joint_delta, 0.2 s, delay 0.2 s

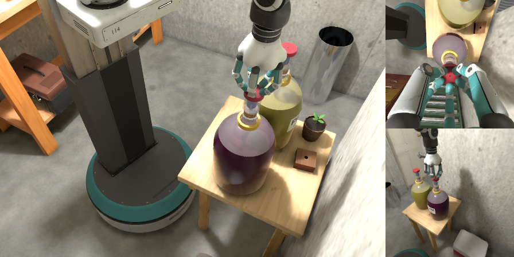R joints -9 23 108 0 49 40, 562 76 414, 0 0 -100, 86 -51 0, 26, tips 0 -21 147, 21 -6 147, 12 17 147, -13 17 147, -20 -6 147. Torso joints 866. Base. Camera 863 -427 964, -45 43 -78, 70 71 -1

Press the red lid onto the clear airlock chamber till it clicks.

R499518501500482501501t500500500i500499500m500501501r500500500l500500500 B500500500
